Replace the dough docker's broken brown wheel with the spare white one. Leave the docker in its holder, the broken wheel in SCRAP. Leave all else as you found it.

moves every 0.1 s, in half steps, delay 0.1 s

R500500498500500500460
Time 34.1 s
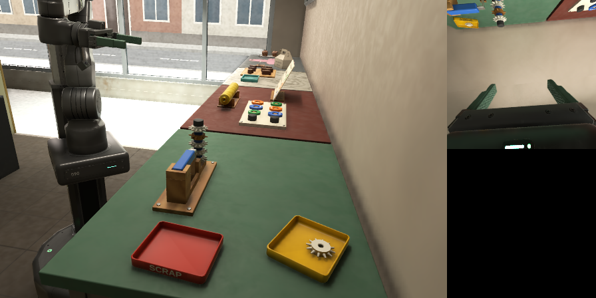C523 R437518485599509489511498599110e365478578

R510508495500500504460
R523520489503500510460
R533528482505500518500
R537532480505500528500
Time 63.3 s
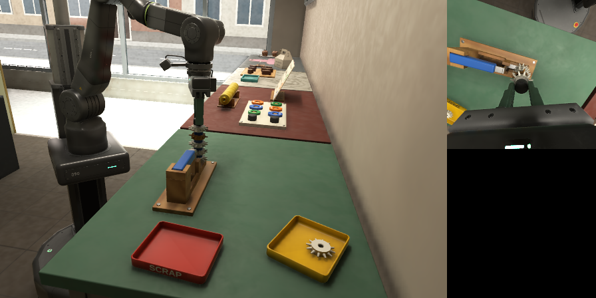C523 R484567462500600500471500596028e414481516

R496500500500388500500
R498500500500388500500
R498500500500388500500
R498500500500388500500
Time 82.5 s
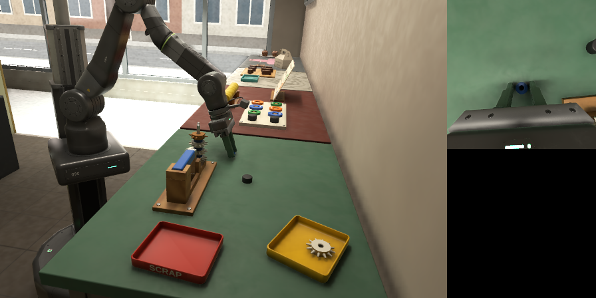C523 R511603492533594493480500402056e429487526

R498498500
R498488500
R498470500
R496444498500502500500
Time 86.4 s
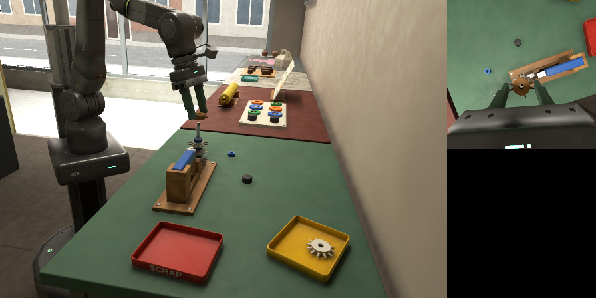C523 R485562463526596488458501409054e400475523

R498490500
hold
hold
hold
B502499500
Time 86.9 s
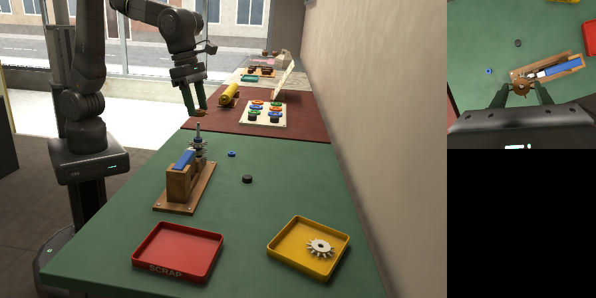C523 R485561463526596488458501409054e400474523

B508494500
B516487500
B525481500
B533475499
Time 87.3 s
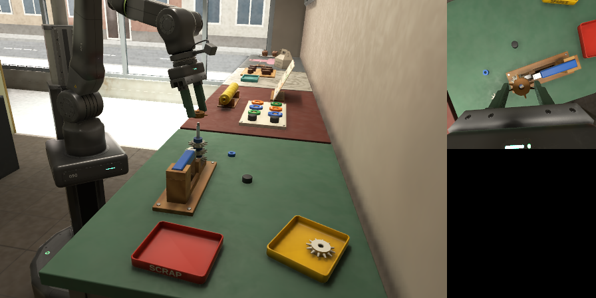C523 R484560457526596488458500409054e399474519

B539470499
B544466500
B549463500
B552461499
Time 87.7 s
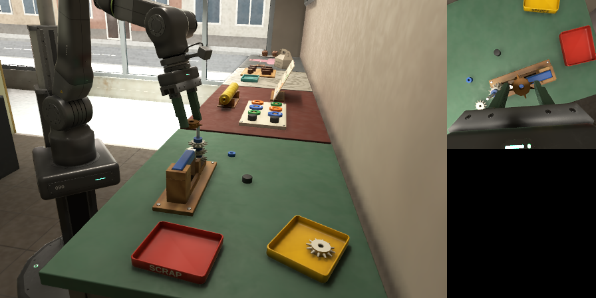C523 R482560435526596488458500409054e397474499

B553460499
B553459499
B552460499
B550463499
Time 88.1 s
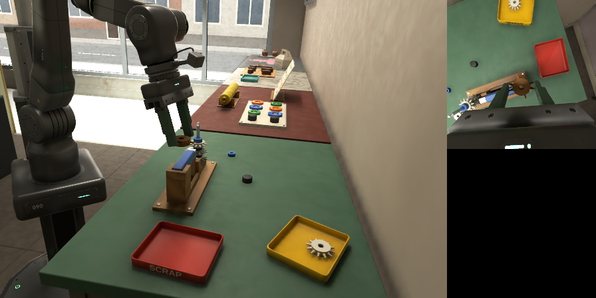C523 R479561405526596488458501409054e395474470

B545466500
B540470500
B533474500
B526480499
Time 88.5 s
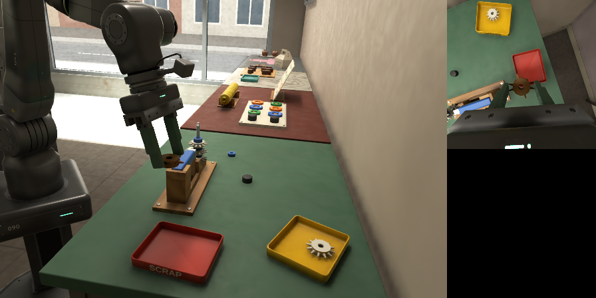C523 R477561381526596488457501409054e393474445

B518486500
B510493500
hold
hold
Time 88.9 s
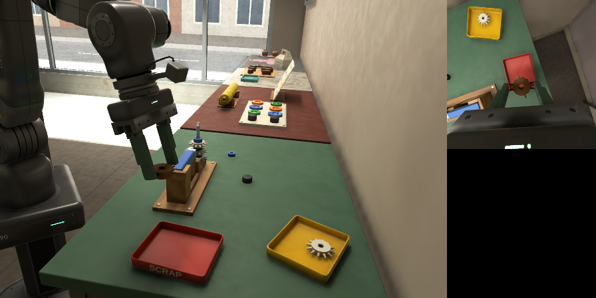C523 R476561372526596488457501410054e391474434

hold
hold
hold
hold
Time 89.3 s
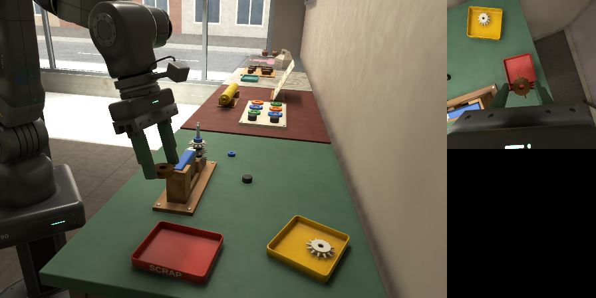C523 R476561373526596488457501410054e392474434

hold
R502518500
R508542500
R514568497500502500500
R518586495
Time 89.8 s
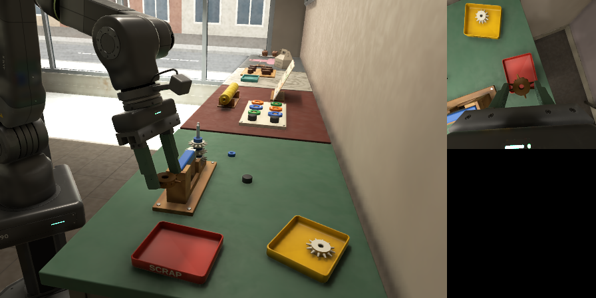C523 R477567373526596488457501410054e394475433

R520594495498502498500
R518588497498502498500
R512564497
R506538498
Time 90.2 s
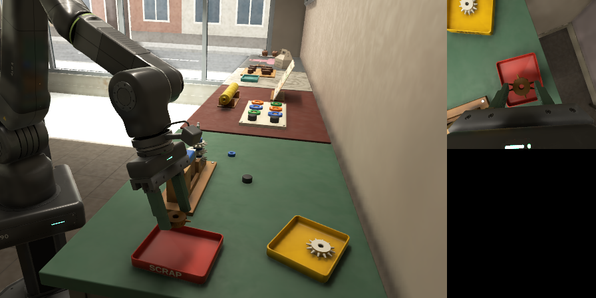C523 R482586372526596487456500410054e404480428

R502518500
R500510502
hold
hold
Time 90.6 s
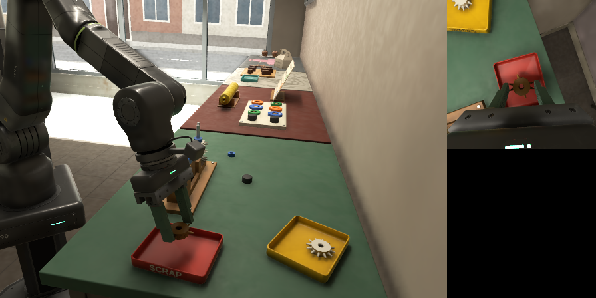C523 R483591371526596487456500410054e408482427

hold
hold
R498514500
R498532500
R498540500
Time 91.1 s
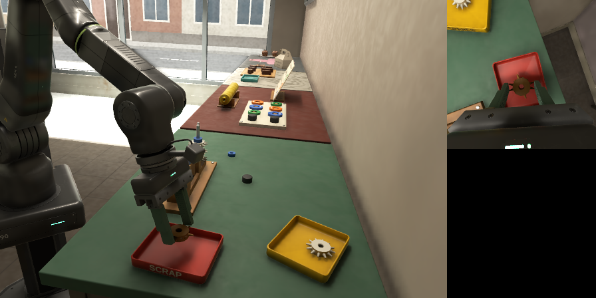C523 R483593371526596487456500410054e408482426

R498538500
R496530502
R496518502
R498508500
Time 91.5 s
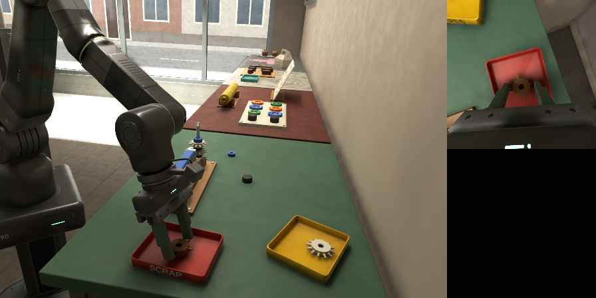C523 R483601371526596487456500410054e412485424

R498504500
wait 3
R498498500500500500510
hold
hold
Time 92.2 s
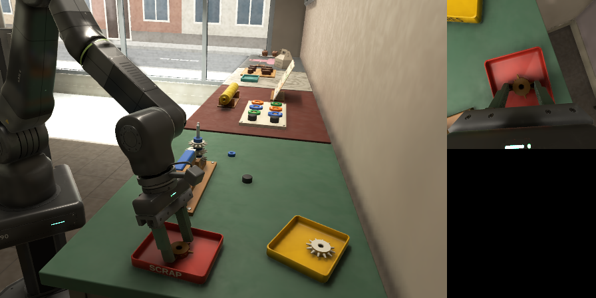C523 R483602371526596487456500410054e413485424

hold
hold
hold
R498488502
R498468502
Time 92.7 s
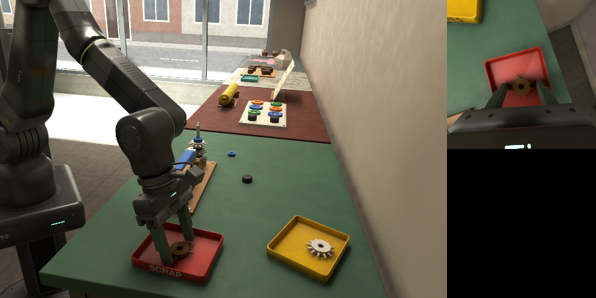C523 R483602371526596487456500410064e413485424

R516458503500498500500
R550460503500496500500
R580474506500492500500
R596488507500488500500
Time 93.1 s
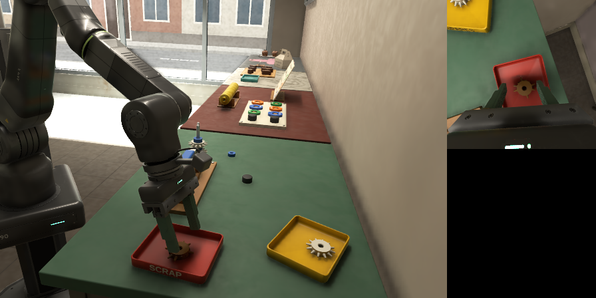C523 R488595372527596487457500410064e413484425

R601496509500486500500
R601498509500486500500
R601498509500486500500
R600498507500486498500
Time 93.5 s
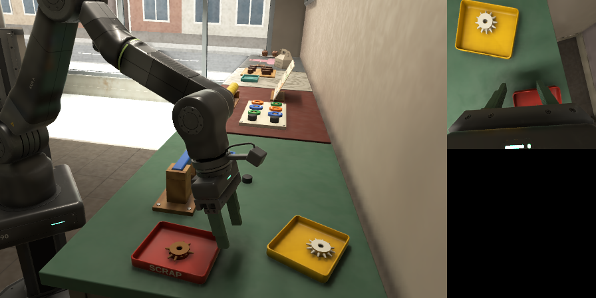C523 R510593373527596490466500406064e426493424

R600498507500486498500
R599496509500486498500
R597498509500488498500
R594498507500488498500
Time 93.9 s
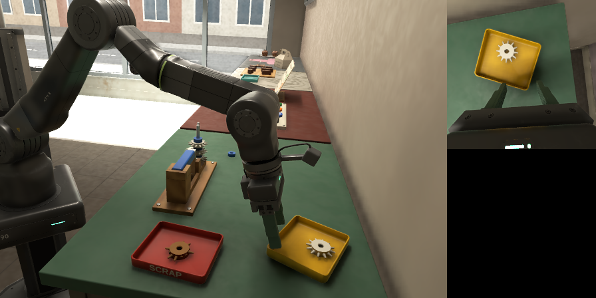C523 R532593375528596493476500403064e440506422

R578498506500492498500
R550498503500496498500
R526496503
R514496501
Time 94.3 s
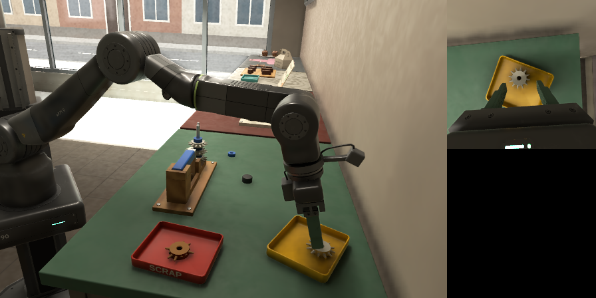C523 R549593376528596495482500402064e451520421

R506496502
hold
hold
hold
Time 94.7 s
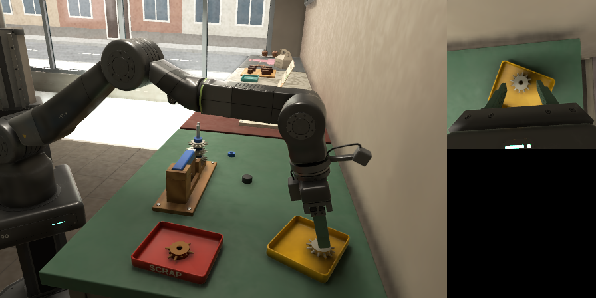C523 R551593376529596495482500402064e453523421

R502518502
R504536504
R502540504
R498526502
R496516502
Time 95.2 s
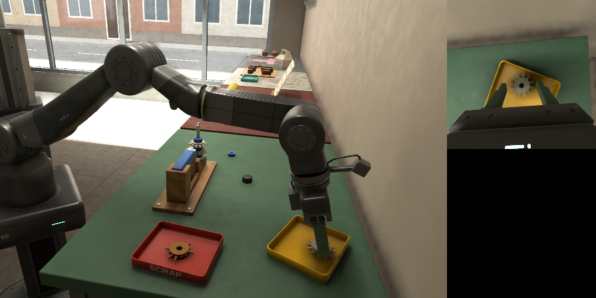C523 R552599377529596495482500402064e454525421

R498508500
R498502500
hold
hold
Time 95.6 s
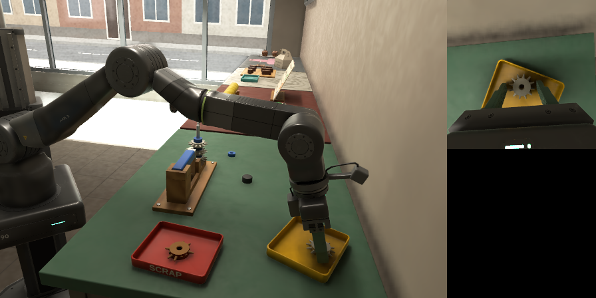C523 R552602377529596495482500402064e454526421

hold
hold
R498498500500500500486
hold
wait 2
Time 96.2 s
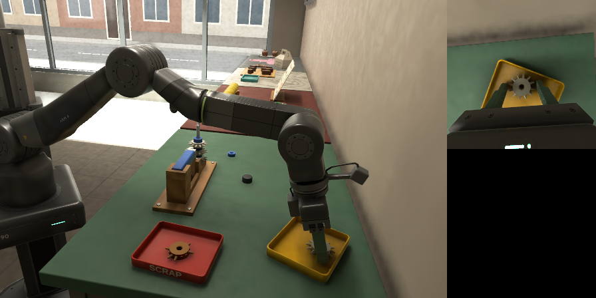C523 R552602377529596495482500402064e454526421

hold
hold
R496486502500500500494
R496466502
R489444511
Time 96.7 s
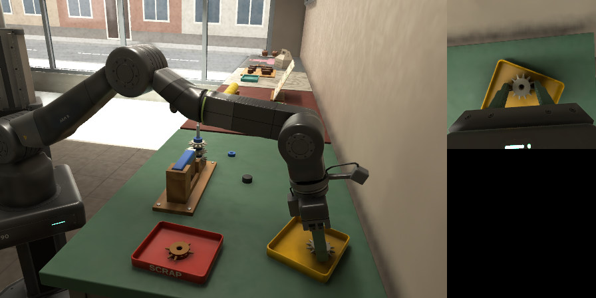C523 R552602377528596495482500402054e454526421

R475430529500498500500
R459428550500494500500
R445440565500494500500
R438456575500494500500
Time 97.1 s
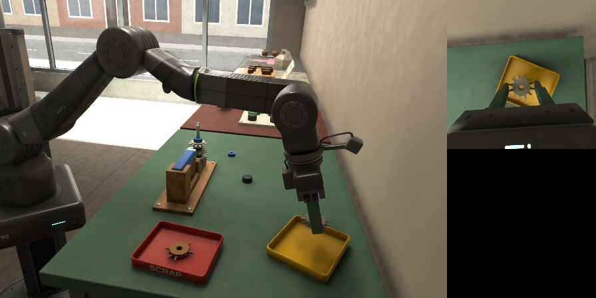C523 R548588383529596495484500401054e448515425

R436466579500492500500
R436470579500492502500
R434472580500492502500
R434472582502492500500
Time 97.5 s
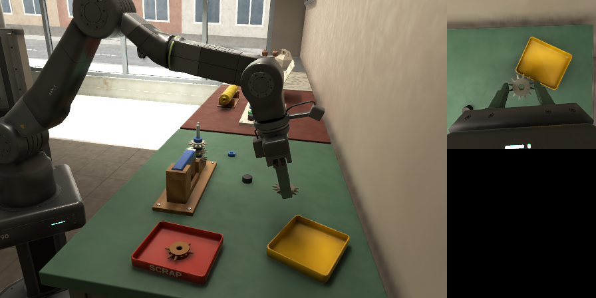C523 R534581399529596497489500401054e435498434

R434470582502492500500
R434472580500492500500
R434472582500492502500
R436472581500494502500
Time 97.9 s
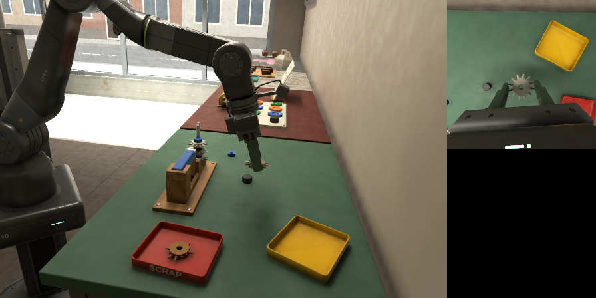C523 R519574419529596499496500400054e416483445

R436472579500494500500
R434472580500492500500
R434470580502492500500
R436472579502492500500
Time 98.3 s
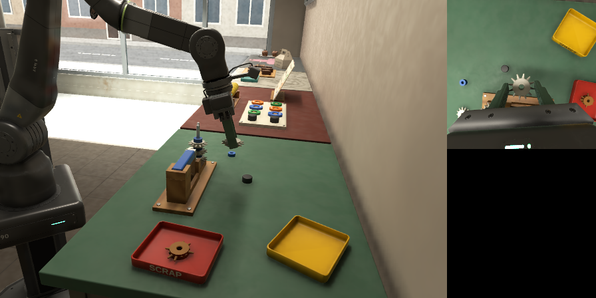C523 R506569435529596500501499400054e405478449

R436472579500492500500
R436474579500492502500
R438476575
R449486561502496500500
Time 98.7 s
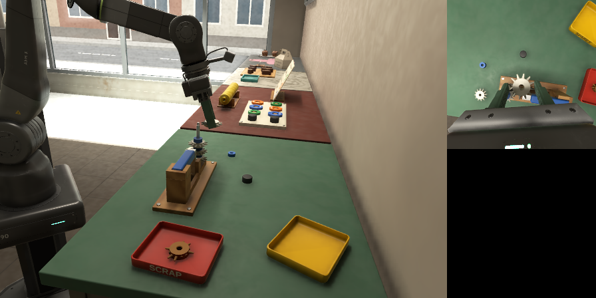C523 R491563454529596502507500400054e386472453

R466498540
R481504521
R492504508
R496502502
